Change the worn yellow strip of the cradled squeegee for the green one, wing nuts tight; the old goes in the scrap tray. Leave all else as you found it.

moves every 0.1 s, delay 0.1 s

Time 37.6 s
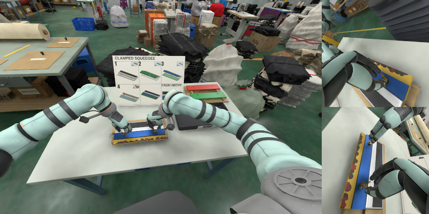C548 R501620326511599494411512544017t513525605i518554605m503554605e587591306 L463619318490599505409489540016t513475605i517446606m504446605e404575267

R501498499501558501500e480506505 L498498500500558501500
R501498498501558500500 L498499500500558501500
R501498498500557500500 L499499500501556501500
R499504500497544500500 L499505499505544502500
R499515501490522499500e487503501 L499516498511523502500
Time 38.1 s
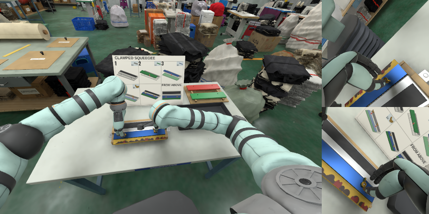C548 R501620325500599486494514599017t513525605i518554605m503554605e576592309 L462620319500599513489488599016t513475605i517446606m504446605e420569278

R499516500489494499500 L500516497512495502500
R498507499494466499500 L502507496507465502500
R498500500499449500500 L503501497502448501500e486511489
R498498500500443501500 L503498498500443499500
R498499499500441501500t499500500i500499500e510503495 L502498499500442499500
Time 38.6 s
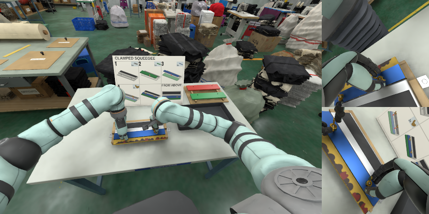C548 R501626326512597477453526585017t514525605i517555605m503554605e577596306 L463625319487597522449475582018t512476605i517446606m504446605e416577274

R497498498501441501500 L502499499500442499500
R498498497501442500500t498500500e499499501 L502499500500442499500m499500500
R498498497500442500500 L502498500500442499500
R499499497500442500500i501499500e488496507 L502498500500442499500t502499499e484505486
R499499497500442500500 L501499501500443499500
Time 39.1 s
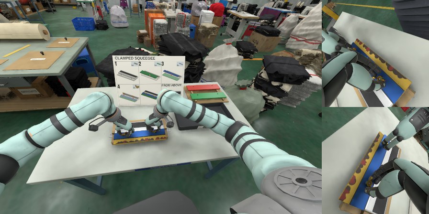C548 R500625326525597501403525496018t513524605i517555605m503554605e579596306 L464625319475597498404475491018t512476605i517446606m503445605e405580266

R500498496500442500500i501498500e481493511 L501499502500443499500m500501500
R501498496500443500500t499501499e479492511 L500498502500442499500t502498500
R501498497500443500500e478490511 L500498501500442499500e499499499
R501498497500442500500t500501500 L499498501500442500500t502498500m500502500
R502498497500442500500 L499499501500442500500
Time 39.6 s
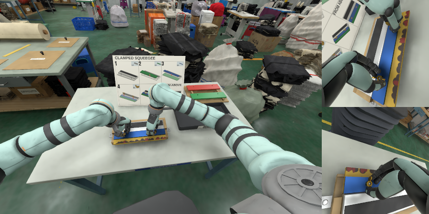C548 R500625325510597522459525412017t512525604i518554606m503554605e569592311 L464625319491597477463475410018t513475604i517446606m503445606e401580263

R502498498500442499500 L499499501500442500500
R501497499499469499500t500501500i499500499e490485509 L499497500501468500500
R500494500497516500500 L501494498503515501500m500502499
R500493500497534500500 L502493497504534501500t501500500m500502499
R500496499499520500500 L501496497502520501500
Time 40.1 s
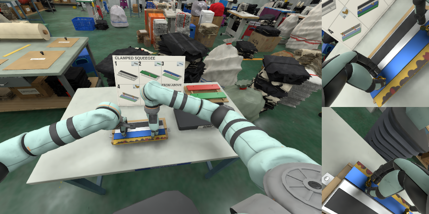C548 R500624325500598522498522402017t513525605i517553605m503554605e564585316 L465624320501598478502478403016t514475604i517446606m503447605e403578265

R500498499500506500500i500501501 Lt499501500m500499500
L500499499500501500500
hold
hold
R500494500497524501500 L500493497503524499500
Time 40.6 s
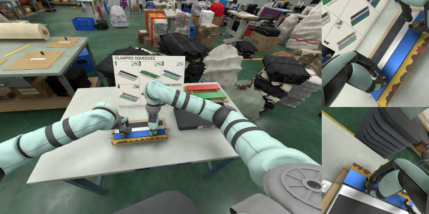C548 R500624325503598521487521403017t513525605i517555606m503554605e566585315 L464624320498598479492479403017t513475604i517446606m503446605e401578264

R499489501494549502500 L500489496506548498500
R500488502494557503500e527511488 L500489495506557497500e488504487
R501490502496557504500e529515484 L499490496505558496500e495504493
R502494501498558503500e530513483 L498493497503558497500e503502502
R502497501500558502500e526510484 L498496498501557498500e512499511
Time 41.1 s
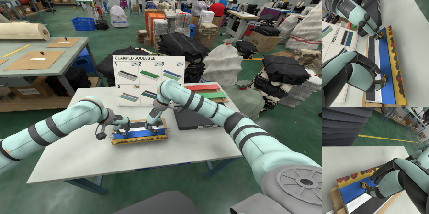C548 R500620326511599506415513449017t513525605i517554606m503554605e577589311 L464620319490599493417488445017t513475604i517446606m503446605e397579259

R501498501501557501500 L499498498500557499500e519497519
R501498500501557501500 L499498498500558500500
R502499499501558501500e505506493 L498498499500558500500
R501498499501558501500 L498498499500558500500
R501498498501557500500 L498499499500558501500
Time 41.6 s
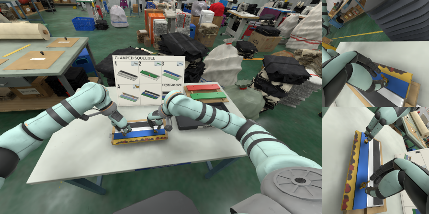C548 R501620326510599494416512552017t513525605i517554606m503554605e587592305 L463619319491599506413489547017t513475604i517446606m503446605e406576268

R501499498500557500500e476506506 L498498500500558501500
R501499498500556500500 L499498500500557501500
R501500498500553499500 L499500500502554501500
R500508500495535498500 L499509499507536502500e509501503
R499517501488512499500 L500518497513513502500
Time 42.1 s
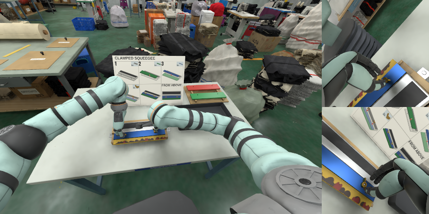C548 R501620325499599486499514599017t513525605i517554606m503554605e575593309 L462620319501599514495486599017t513475604i517446606m503446605e421570278

R498513500490485499500 L500514497511487501500
R498504500496462499500 L501504497504466500500
R498499500500451500500e511511488 L502499497500457500500e490509492
R499498499501449500500 L502498498500455500500
R499499499501449500500 L502499499500455500500t500499500
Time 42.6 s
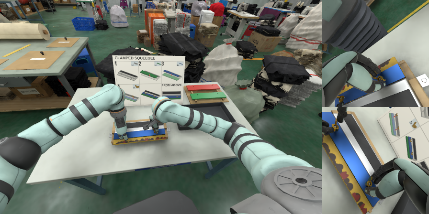C548 R500625326512597478452525584017t513524605i517555606m503554605e576597305 L462625319488597522453475585018t512477604i517446606m503445605e416576274

R498499498500449500500i501499499e504501497 L502499499500455499500
R498498498500449500500 L502498499500455499500t501498500
R498498498500449500500i501498499 L502499500500455499500
R499499497500449500500i500499500e491498505 L502499500500455499500t501499500e487507488
R499499497499449500500 L501499500500455499500
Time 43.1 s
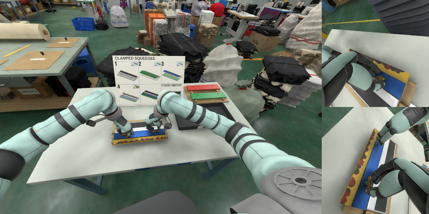C548 R500625326525597498404525509017t513525605i518554605m503554605e579597305 L463625319476597505405475520017t513475604i517446606m503446605e408579268

R499498497500450500500 L501498500500456499500
R500498497500452500500e484494509 L501498501500458500500
R500498498500469500500 L501498500500472500500
R500498499500488500500
hold
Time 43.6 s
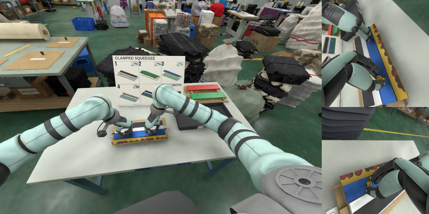C548 R500625326519597515424525440016t513525605i518554605m503554605e572594309 L464625319478597489414475456017t513475604i517446606m503446605e402580263

hold
R500499499
L500499499
R501499499499511503500t500497500i500503500m500502500 L499499499500508497500t500503500i500498500m500498500
R502500499498531509500 L498500499501526491500
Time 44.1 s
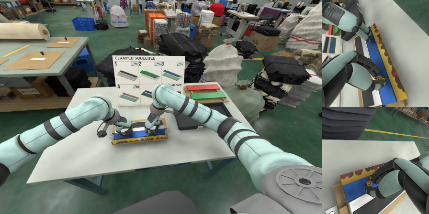C548 R499625326519597515423524441017t513525605i518554605m503554605e572594309 L464625319479597489413476458017t513475604i517446606m503446605e402580263

R503501499498545513500e524526471 L497501498501539487500e507514498
R503501498498549514500 L497501499501541486500
R503501498498542512500m500501500 L497501500502535488500
R502500499498529509500e509518475 L498500500502525492500
R501500499499518505500t500506500i500496500m500496500 L499500499501515495500t500495500i500506500m500505500
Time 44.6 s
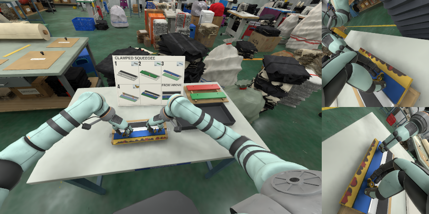C548 R500626325503600501401503511022t512522605i518557605m503556605e583605296 L463626319498600500402498519022t513478604i517444606m503444605e405585263

R500499499500508502500
Rt500506500i500496500 Lt500495500i500506500m500505500
Rt500505500i500495500m500495500 Lt500496500i500507500m500505500
Rt500505500 Lt500496500i500506500m500505500
Rt500505500i500495500m500495500 Lt500496500i500507499m500505500
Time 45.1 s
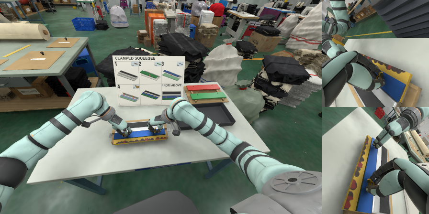C548 R500627325500600500402500522010t513529605i518551605m503551605e584608291 L463627319501600501404501528010t513473605i518451606m503450605e407585264

Rt500500499i499500500m500497500 Lt500498500i500504499m500501500
Rt501505498i500497499m500499499 Lt500494498i500505498m500501499
Rt501509497i500495498m500499499 Lt501492497i500505497
R500499499t501508498i500496499 Lt501491497i499507498m501504498
Rt500507498 L500498499i499507498
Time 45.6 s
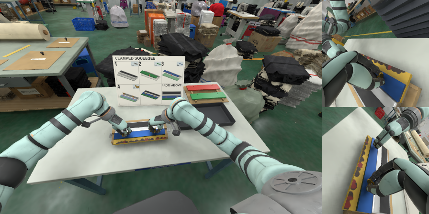C548 R500627325500600500402500522007t513530604i518550605m503550605e584608291 L463627319501600501404500528007t513471604i518454605m503451605e407585265

R500497499i499496499m500498499 L500497499
R500496499 L500496499
R500495499 L500495499
hold
L499497499
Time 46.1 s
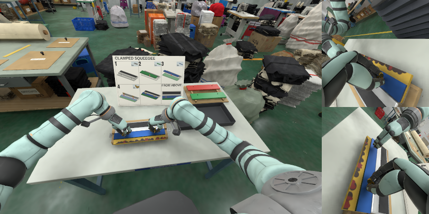C548 R500626325500600500402500522007t513530604i518550606m503550605e584608292 L463625319501600501404500528006t513471604i518454606m504451605e407585265

R500498499
hold
L500499499
R500497499 L500496499
R500494499 L500491499
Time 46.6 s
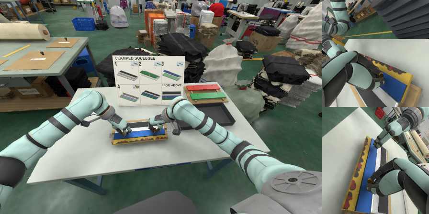C548 R500625325500600500402500522007t513530604i518550606m503550605e584608292 L463625319501600500404501528006t513471604i518454606m504451605e407584265

R500492497 L500489496500497500500
R500492492 L501490490500491500500
R501493486500499500500 L502494485500486500500
R502494481 L502497483500484499500
R503497476500498500500 L502499483500483499500
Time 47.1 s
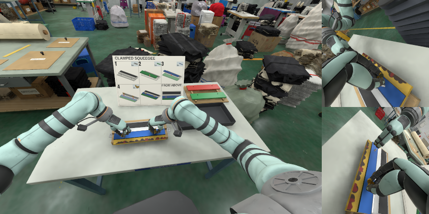C548 R501622321500600500402500521007t513530604i518550606m503550605e586606292 L464621315500600501401500513006t513471604i518454606m504451605e402584261

R504500472500498500500i500495498e506506488 L503501482499483500500
R504504472500498500500e505509486 L503501482499483500500
R504507475e505508485 L503501483500482500500
R503511480499499500500e504508485 L503501483500483500500
R502515486e503509484 L503501482500483499500
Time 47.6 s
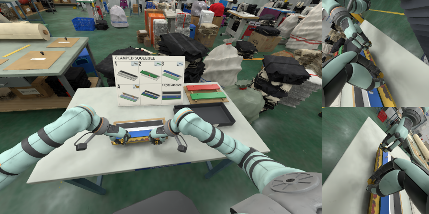C548 R503625308500600500402500518007t513530604i518550605m503550605e590610286 L465622306500600500402500479006t513471604i518454606m504451605e395588251

R501518491500499500500e501509484 L502506483500484499500
R501519495e500508485 L502515485500486500500
R500517498e499507488 L502523489500490500500
R500514499 L501528495500495500500
R500510500 L501525498
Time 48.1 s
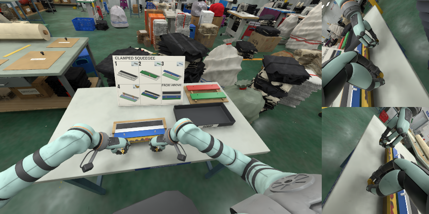C548 R503635305500600500402500517007t513530604i518550605m503550605e591614278 L466631299501600500410501456006t513471604i518454606m504451605e392594241

R500507499 L500517499500500500500
R501504499t500503499i500498499 L500508499t501496499i500503499m500502499
Rt500501500i500499500m500499500 L500502499t500499500i500501500m500501500
Rt500499500i500501500m500501500 Lt500501500i500499500m500499500
Rt500499500i500502500m500502500 Lt500501500i500498500m500498500
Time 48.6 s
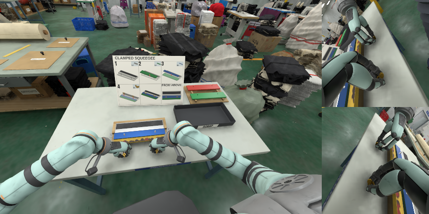C548 R503638304500600500402500517008t512529605i518550605m503550605e591615275 L466638299501600500411501455008t513473605i518453606m504451606e394598238

Rt500498500i500502500m500503500 Lt500502500i500498500m500497500
Rt500497500i500503500m500503500 Lt500502500i500497500m500497500
Rt500492500i500508500m500508500 Lt500507500i500489500m500492500
Rt500492500 Lt500508500i500488499m500492500
Lt500505500i500491499
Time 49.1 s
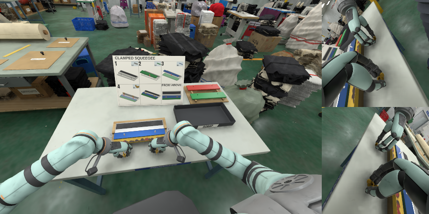C548 R503638304500600500402500517019t512524605i518556605m503556605e591615275 L466638299501600500411501455019t513477605i518447606m504445606e394598238

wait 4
Ri499500500
hold
hold
R500479500500501500500t501506500i500495500m500495500 L500479500500498500500t500493500i500505500m500506500
R501461502499504500500i500490500m500489500 L498462501499495499500i500510500m500511500
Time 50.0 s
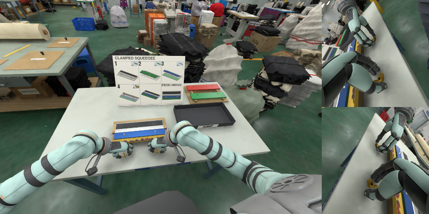C548 R503637304500600500402500518027t512520605i517560605m503559605e591615275 L466637299501600500411501455028t513481605i518441605m504441606e394598238

R503469505498510501500i500490500e500492513 L496470504499490498500t500493500i500510500m500506500
R505485508497515503500t500505500i500495500m500494500e501500498 L493486506498485497500t500494500i500505500m500506500
R507494509496520504500t500505500i500497500m501498500e502505491 L490494508497480496500t500498499m500502499
R508497511495524504500t500501500e501507488 L489497509496476495500t500498499i500500499m500503499
R509499514495527504500t500501500i500498500m500499500e499508486 L488498511496473494500t500498500i500502500e502509490
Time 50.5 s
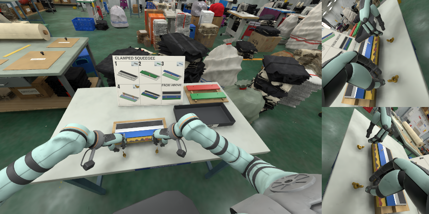C548 R506626309495600495410498543009t513528605i517550605m503549605e592613279 L463626302506600497426503432010t513472604i518450605m504450605e390593239

R510499515495528504500t500502500e496508485 L487499512496471494500t500499500i500501500
R510499515495529504500 L486499511496471494500
R510499515495530504500 L486499511496470494500t500499500i500501500
R510499515495530504500 L486500511496470495500
R510499514494530505500 L486499512496470495500
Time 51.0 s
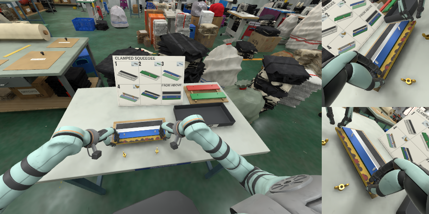C548 R510626317482598490446499584006t513530605i517548605m503548605e590617272 L456626309521598496473501404007t513471604i518451605m504451605e391598235

R510499515495530505500 L487499512496470494500
R510500515495530504500 L487499511496471494500
R510500513495528503500 L488499510497473495500
R508501511496525503500 L489501508497475496500
R505507508497518502500 L493507506497482497500
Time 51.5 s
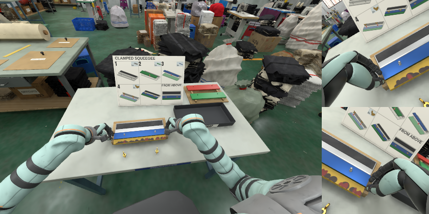C548 R515626326469595493497507600006t513530605i517548605m503548605e581622267 L449626316532595503526494404006t513470604i518452605m504451605e395602235

R503512504498510501500 L497512503499490499500
R499509501 L501509501500496500500
R496502499501501500500 L504502500500499500500
R495499498 L506499500
R495499498 L506499500
